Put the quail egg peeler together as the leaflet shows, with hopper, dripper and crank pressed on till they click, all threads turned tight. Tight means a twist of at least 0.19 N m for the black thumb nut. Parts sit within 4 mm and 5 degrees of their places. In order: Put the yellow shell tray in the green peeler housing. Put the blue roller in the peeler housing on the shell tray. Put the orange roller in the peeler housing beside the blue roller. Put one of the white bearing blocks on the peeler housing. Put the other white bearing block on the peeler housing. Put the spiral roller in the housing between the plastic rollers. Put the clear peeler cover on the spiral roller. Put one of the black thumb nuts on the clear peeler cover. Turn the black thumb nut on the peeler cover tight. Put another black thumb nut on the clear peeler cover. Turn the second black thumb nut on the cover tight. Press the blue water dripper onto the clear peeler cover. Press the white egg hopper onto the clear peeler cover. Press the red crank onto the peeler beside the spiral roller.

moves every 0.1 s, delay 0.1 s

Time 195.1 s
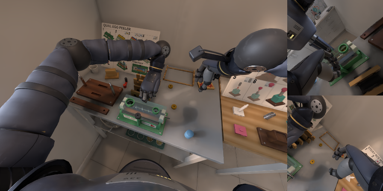C552 R555575323501600499519501598036t515521624i524573625m507572625r490540566l479539559e626531270 L504606332500600499543501590022t516473625i524436625m506436626r490457556l478458550e447546326 E506552

L498499501501448500500t500504500i500495500m500494500r500501502l500501501e459500498
L498499500500446500500r500502506l501502505
L499500500500445500500r500501504l500502504e451496491
L500500499500445499500r501503504l501501506
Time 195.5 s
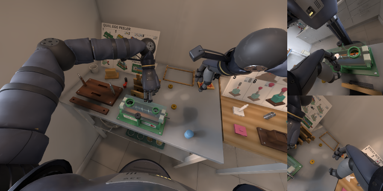C552 R555575323501600499519501598036t515521624i524573625m507572625r490540566l479539559e626531270 L504606332499600500475500597031t516477625i524430625m506430626r490458558l478459552e432546325 E506552

L500500500500446499500r501502504e454488485
L499500500500447499500l501501504
L499499499500451499500r500500502l500500502
L499499499500457499500r499500502e482470486
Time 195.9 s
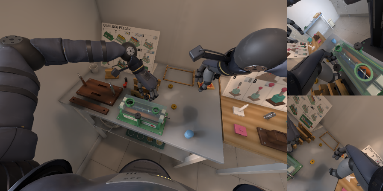C552 R555575323501600499519501598036t515521624i524573625m507572625r490540566l479539559e626531270 L504606332499600500413500549033t515477624i524430625m506429626r491461564l479461558e413541319 E506552

L500499500501464500500l500500501
L501499500501474500500r500499501
L501500499500482499500r500499501e507472494
L499500500500486500500
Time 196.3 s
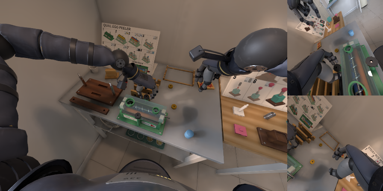C552 R555575323501600499519501598036t515521624i524573625m507572625r490540566l479539559e626531270 L504606332500600500400500498033t515477625i524430625m506429626r490461565l478461560e409528314 E506552

L499500500500487500500
L500500499500486500500e521466493
L500500499500486500500
L500499500500486500500e527466490
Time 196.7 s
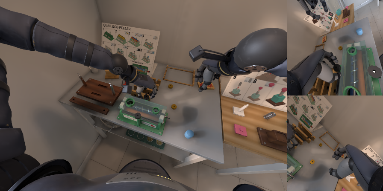C552 R555575323501600499519501598036t515521624i524573625m507572625r490540566l479539559e626531270 L504606332500600500403500477033t515477625i524430625m506429626r490460566l478461560e415515312 E506552

L500500499499484501500e509490497
L500500499499479501500
L499500501500474500500
L499500502501473499500
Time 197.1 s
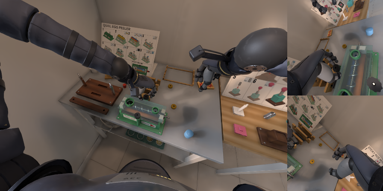C552 R555575323501600499519501598036t515521624i524573625m507572625r490540566l479539559e626531270 L503606332499600499411499454033t515477625i524430625m506429626r490460566l478461560e418510311 E506552

L500499501501468500500
L502499500500457500500e519511512
L502500499500449500500
L501500500501447500500e548500513
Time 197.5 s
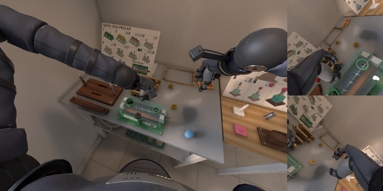C552 R555575323501600499519501598036t515521624i524573625m507572625r490540566l479539559e626531270 L504606332500600500445500416033t515477625i524430625m506429626r490460566l478461560e419518315 E506552

L500500500500446501500
L500501499500445501500e553502508
L501501499500446501500
L501500499500446501500e542509504
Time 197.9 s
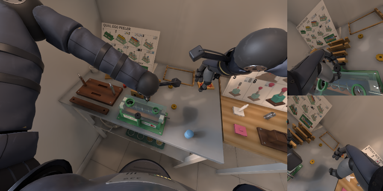C552 R555575323501600499519501598036t515521624i524573625m507572625r490540566l479539559e626531270 L503606332501600500512500401033t516477625i524430625m506429626r490460566l478461560e439519320 E506552

L500501499499446501500
L500501499499446501500e531507500
L500501499499456500500t499495500i500505500m501506499
L500499499500476500500
